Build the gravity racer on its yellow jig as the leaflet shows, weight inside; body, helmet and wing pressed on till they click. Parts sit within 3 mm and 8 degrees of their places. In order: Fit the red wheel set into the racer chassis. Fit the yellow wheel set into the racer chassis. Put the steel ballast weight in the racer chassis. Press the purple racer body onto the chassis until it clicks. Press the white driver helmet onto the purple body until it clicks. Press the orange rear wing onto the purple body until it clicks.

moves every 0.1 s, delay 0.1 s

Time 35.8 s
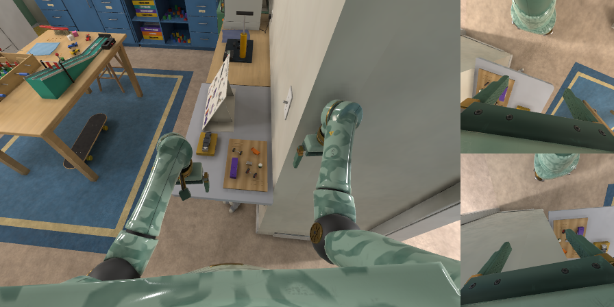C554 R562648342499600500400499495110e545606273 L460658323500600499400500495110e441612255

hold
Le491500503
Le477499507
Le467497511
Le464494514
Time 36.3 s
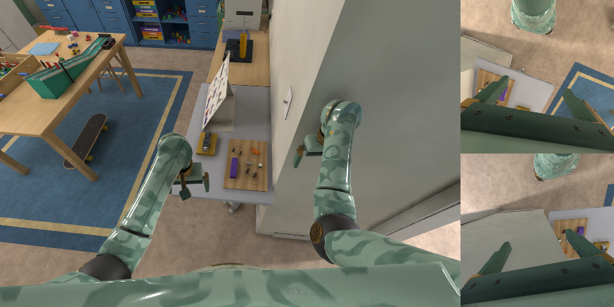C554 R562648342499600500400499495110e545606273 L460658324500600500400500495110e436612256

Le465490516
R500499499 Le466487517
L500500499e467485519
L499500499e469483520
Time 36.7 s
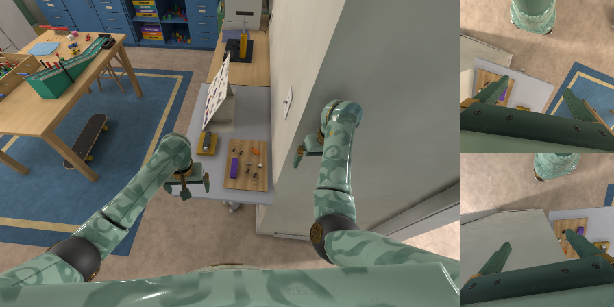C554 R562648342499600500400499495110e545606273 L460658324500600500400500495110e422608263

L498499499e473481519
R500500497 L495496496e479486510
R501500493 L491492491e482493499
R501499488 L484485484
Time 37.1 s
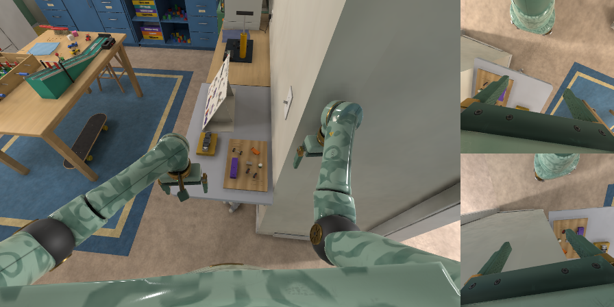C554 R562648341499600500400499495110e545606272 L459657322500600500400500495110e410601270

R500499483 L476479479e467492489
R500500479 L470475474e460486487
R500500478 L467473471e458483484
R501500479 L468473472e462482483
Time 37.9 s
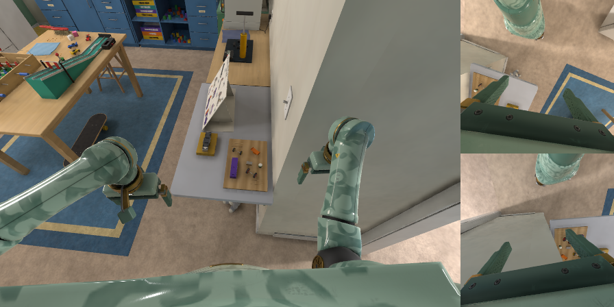C554 R563647326499600500400499495110e545612260 L437638303500600500400500495110e382590258

R500500499
hold
hold
hold
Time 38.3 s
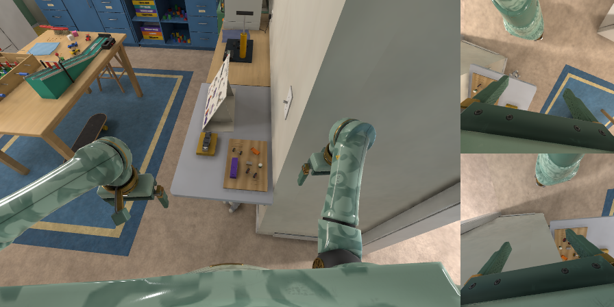C554 R563647326499600500400499495110e545612259 L436637302500600500400500495110e380588257

Re509501498
Re519502496
Re519502496
hold
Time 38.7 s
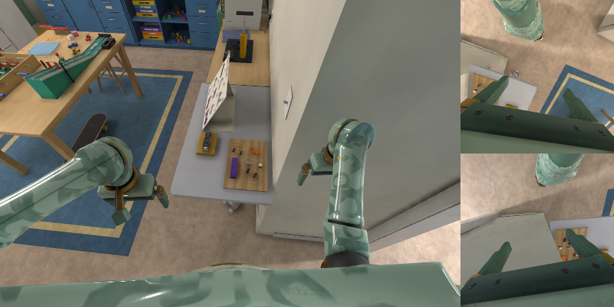C554 R563648326500600500400500495110e549613258 L436637302500600500400500495110e380588257

hold
hold
hold
B502501496
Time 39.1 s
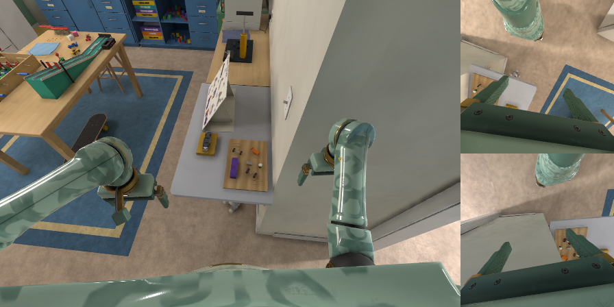C554 R563648326499600500400499495110e551613258 L436637302500600500400500495110e380588257

B506502487
B510503477
B514505468
B517506460
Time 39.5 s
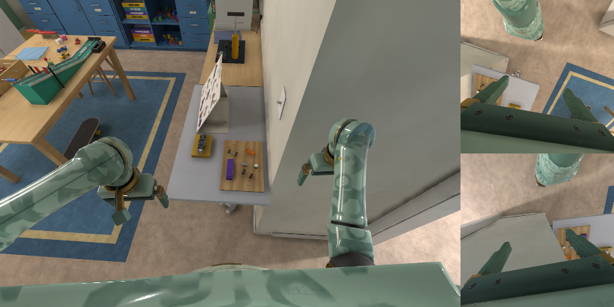C554 R563647326499600500400499495110e551613258 L436637303500600500400500495110e380588255

B521507451
B524507444
B527508439
B529509434
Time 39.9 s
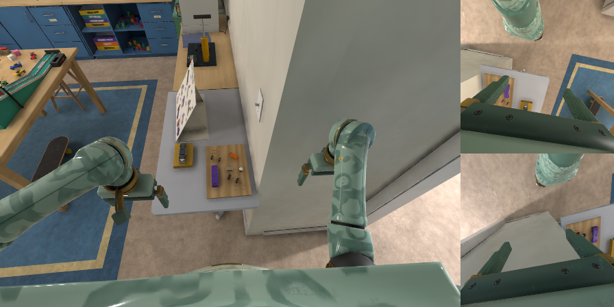C554 R563647326499600500400499495110e551613258 L436637303500600500400500495110e380588253

B530509431
B531509429
B532509429
B531509430
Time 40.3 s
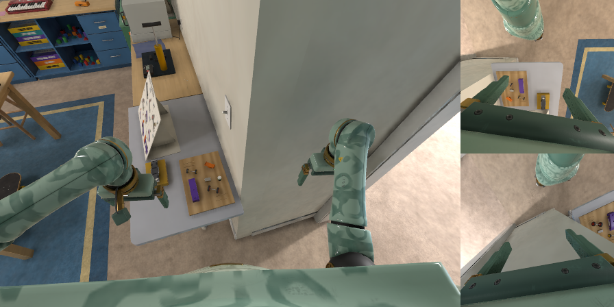C554 R563648326499600500400499495110e551613258 L436637303500600500400500495110e380588252

B529509432
B528509436
B526508442
B523507449
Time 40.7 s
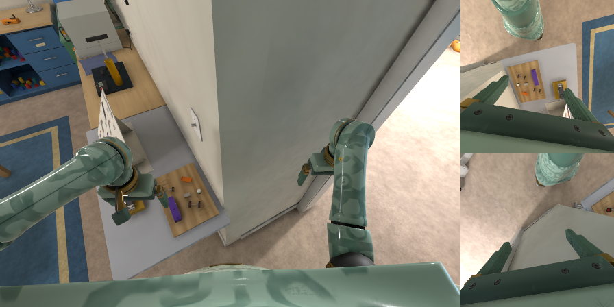C554 R563648326499600500400499495110e551613257 L436637302500600500400500495110e380588253

B519506456
B516505464
B512504473
B507503483
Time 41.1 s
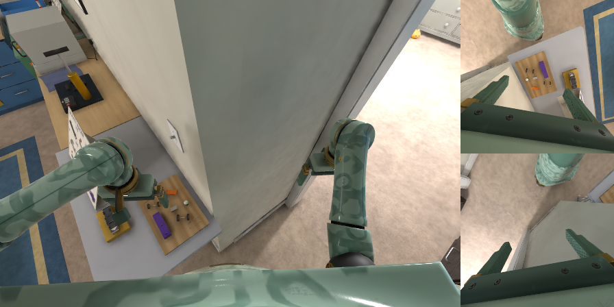C554 R563648325499600500400499495110e551613257 L436637302500600499400500495110e380588255

B503501492
hold
hold
hold
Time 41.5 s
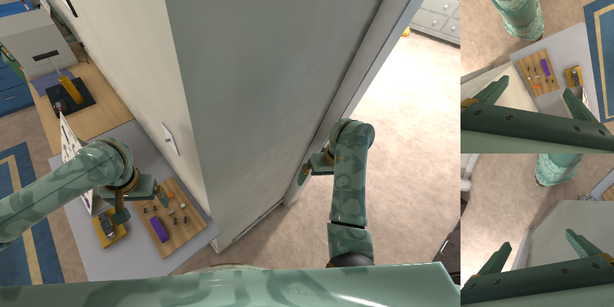C554 R563648326499600500400499495110e551613258 L436637302500600500400500495110e380588257

R500500500
hold
hold
hold
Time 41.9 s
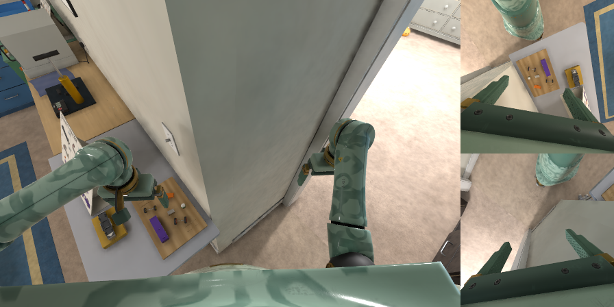C554 R563648325499600500400499495110e551613257 L436637302500600500400500495110e380588257

hold
R500503500e500504500 L500503500e497499503
R500508500e500508500 L500508500e495500505
R500513500e500513500 L500513500e495504505
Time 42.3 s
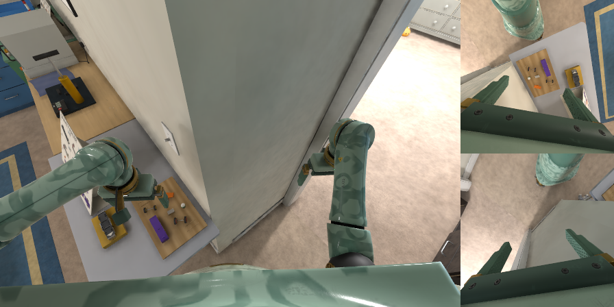C554 R563648326499600500400499495110e551613258 L436637302500600500400500495110e380587258

R500516500e501517500 L500516500e495508505
R500520500e500520500 L500519499e496512504
R500523500e497521500 L500523500e497515503
R500525499e495521499 L500525500e498517503
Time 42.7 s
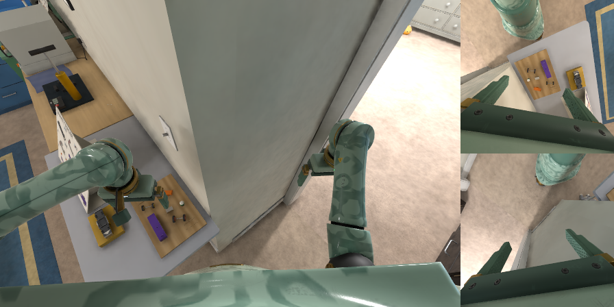C554 R563648325499600500400499495110e551612257 L436638302500600500400500495110e378583259

R500524499e497521499 L500524500e498517502
R500521500e499520500 L500521499e498516502
R500518500e501520501 L500518499e498516503
R500518500e501521500 L500518500e498517503
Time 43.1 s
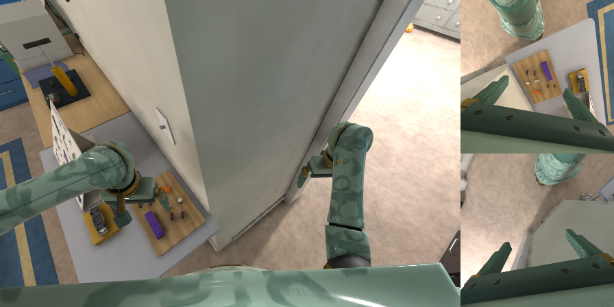C554 R563650325499600500400499495110e550612257 L436639302500600500400500495110e377582260

R500520500e501521500 L500520500e498518503
R500521500e500521500 L500521500e498518502
R500520499e500521500 L500520500e498518502
R500521499e500521500 L500520500e498518502
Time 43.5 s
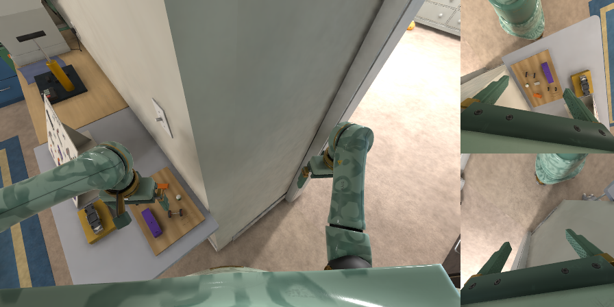C554 R563649324499600500400499495110e550612256 L436639301500600500400500495110e376580261

R500520500e501521500 L500520499e498518503
R500521500e500521501 L500521499e499518503
R500520500e500521501 L500520500e499518503
R500520499e500521500 L500520500e499519502
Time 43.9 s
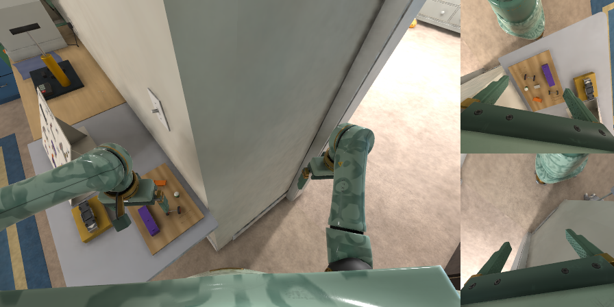C554 R563650323499600500400499495110e550613255 L436639300500600500400500495110e375579261

R501519499e501521500 L500519500e499518502
R500520500e500521500 L500520499e499518503
R500521500e500521501 L500521499e499518503
R500521500e500521501 L500520500e499519503
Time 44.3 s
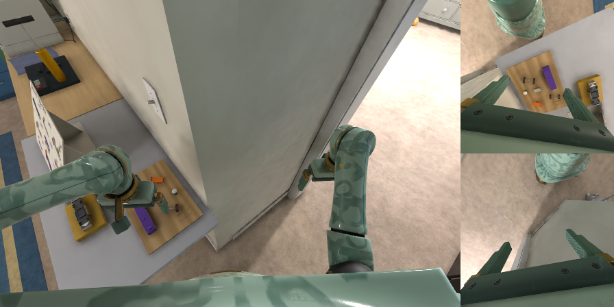C554 R563650322499600500400499495110e550613254 L436639299500600500400500495110e375578260

R500520499e501521500 L500519500e499519503
R500519499e502521501 L500519500e498518503
R500519500e502521501 L500519500e498518504
R500520500e501521501 L500520500e498519504
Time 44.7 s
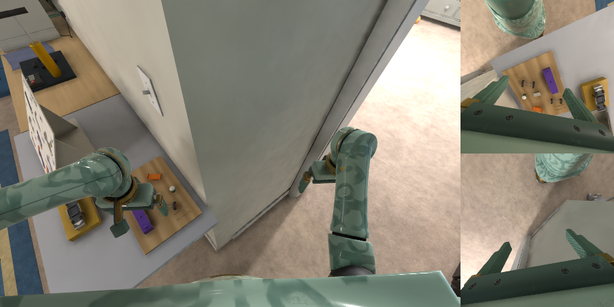C554 R563649320499600500400499495110e551613252 L436639297500600500400500495110e374577260

R500520500e501522501 L500520499e498519503
R500520500e501522501 L500520499e498519504
R500518500e503522501 L500519500e498518505
R500515500e507522501 L500515500e497516505
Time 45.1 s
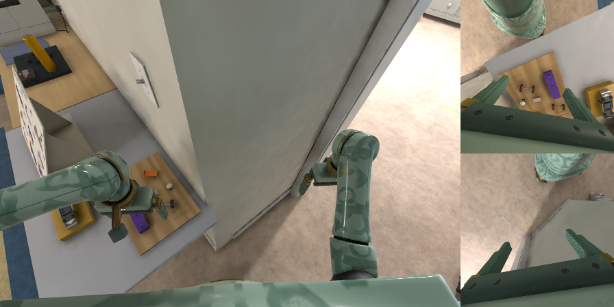C554 R563649318499600500400499495110e551614250 L436638295500600500400500495110e373576259

R500511500e507517501 L500510500e497512505
R500506499e503509500 L500506500e499506503
Le500500502
L500501499
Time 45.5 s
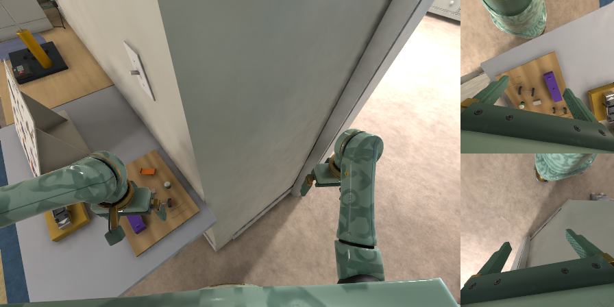C554 R563647316499600500400499495110e554615249 L436636293500600500400500495110e372575259

hold
hold
hold
L501504505500499500462
L503508512
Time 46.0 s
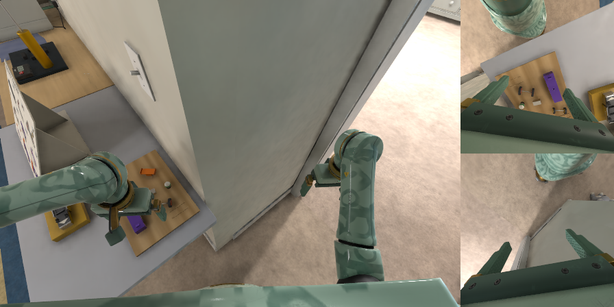C554 R563647316499600500400499495110e553615249 L436637293500600500400500495110e372575260

L505514523500498500500
L506520532501496500500
L506521534501496500500
L506519531501497500500
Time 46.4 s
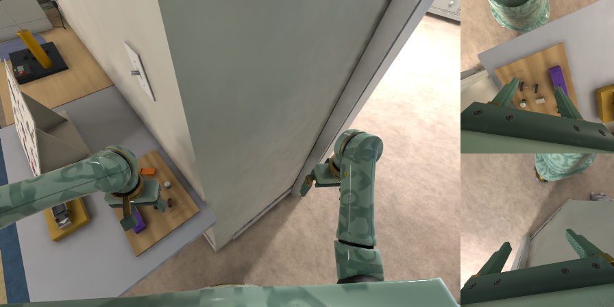C554 R563647316499600500400499495110e553615249 L438643303500600500400500491072e378579264

L505518523501498500500
L503517515
L501515507501499500500
L500512503
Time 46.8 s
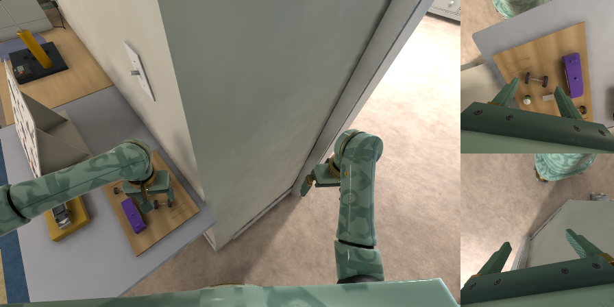C554 R563647316499600500400499495110e553615249 L440651313500600499401500488072e385584268

L500507501
L500504500
hold
hold
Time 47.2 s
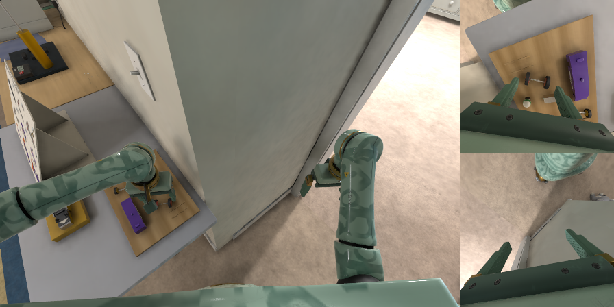C554 R563647316499600500400499495110e553615249 L440655314500600500401500488072e386585268

hold
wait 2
L500507500
L500514500
L501515499
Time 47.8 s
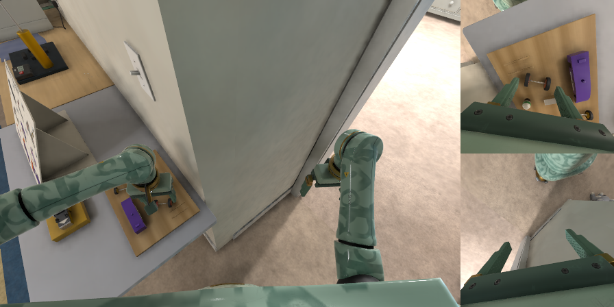C554 R563647316499600500400499495110e553615249 L440658314500600500401500487072e386586268

L501514499
L500510500
L500505500500499500468
L500502500
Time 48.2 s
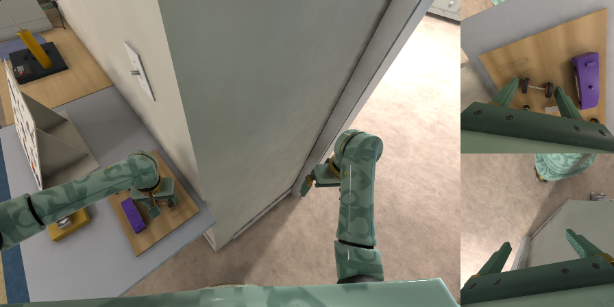C554 R563647316499600500400499495110e553615249 L440663314500600500401500487071e388588267

hold
hold
R500500500 L500499499
L500492499
L499482500
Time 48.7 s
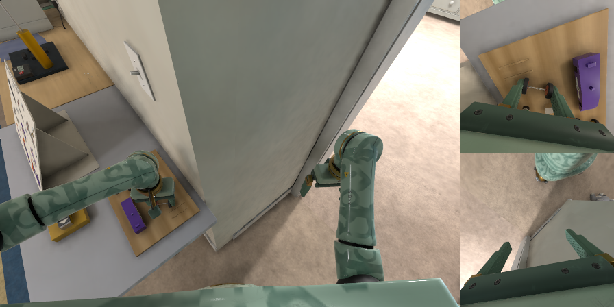C554 R563647316499600500400499495110e553615249 L440663314500600500401500487051e389589267

L497472500
L492467500500498500500
L476476500499495500500
L460489500499493500500
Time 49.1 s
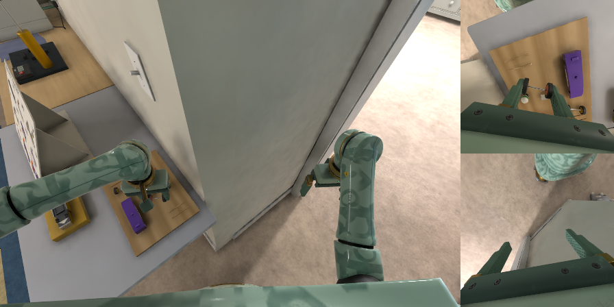C554 R563647316499600500400499495110e553615249 L437651314500600501401500485051e384584268

L447496500500490500500
L440497500500489500500
L438497500500489500500
L438497500500489500500
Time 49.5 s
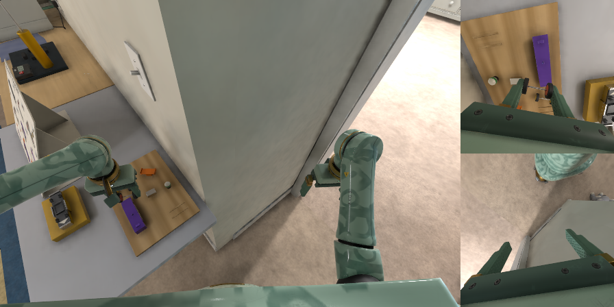C554 R563647316499600500400499495110e553615249 L414649314500600500405500470051e373576260

L438497500500488500500
L438497501500488500500
L438497501500489501500
L439497500500489501500
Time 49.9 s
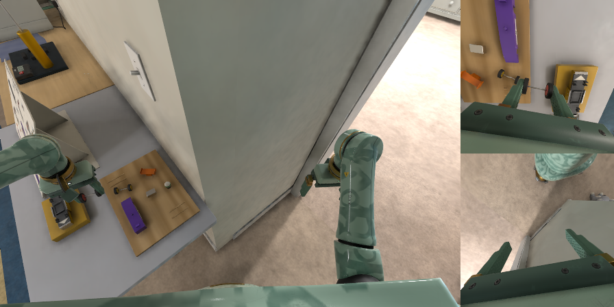C554 R563647316499600500400499495110e553615249 L386648315501600500411500454051e365568251

L445497500501490500500
L452497500501491501500
L462500500500493501500
L471503500500495501500
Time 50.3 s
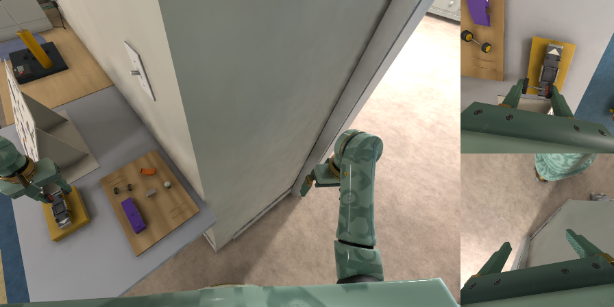C554 R564647317499600500400499495110e553615249 L363647315500600500419500441051e363564248

L483507501500497501500
L493510500
L498509500
L500505500
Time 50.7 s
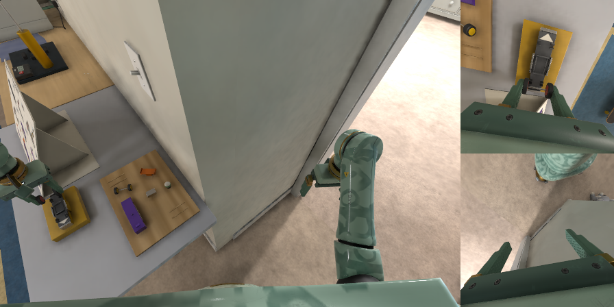C554 R563647316499600500400499495110e553615249 L357650315500600500421500438051e364566249

hold
hold
L500500499
hold
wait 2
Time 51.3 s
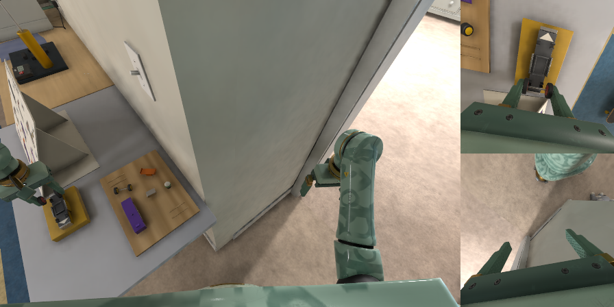C554 R563647316499600500400499495110e553615249 L357651315500600500421500438051e364567250

L501500501500500499500
hold
L501501502
L500504501
L500505501
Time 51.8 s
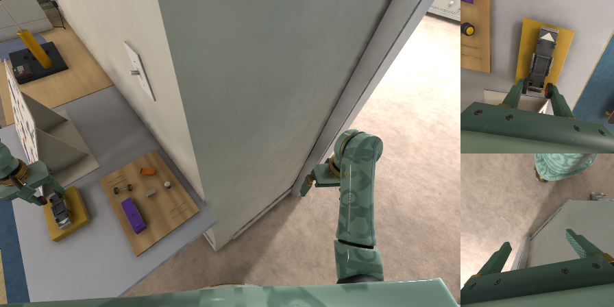C554 R563647316499600500400499495110e553615249 L357652316501600500421500438051e364567250

L499505501500499500500
L499505501
L499505501
L499504501
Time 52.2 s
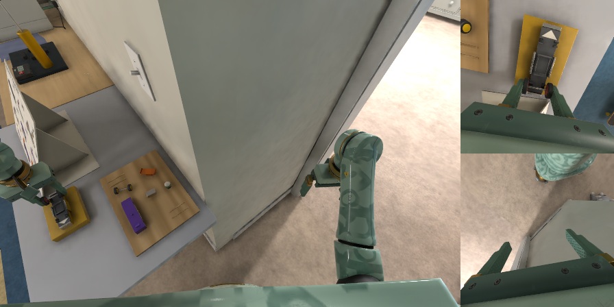C554 R563647316499600500400499495110e553615249 L357654316501600500422500438051e366569251

L499504501
L500505500
L500507500
L500507500
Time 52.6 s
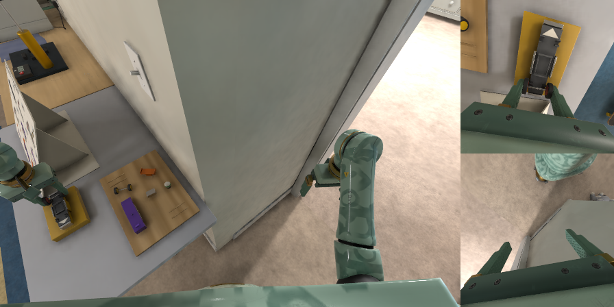C554 R563647317499600500400499495110e553615249 L356656317501600500422500438051e366570253

hold
hold
L499500501500500500513
hold
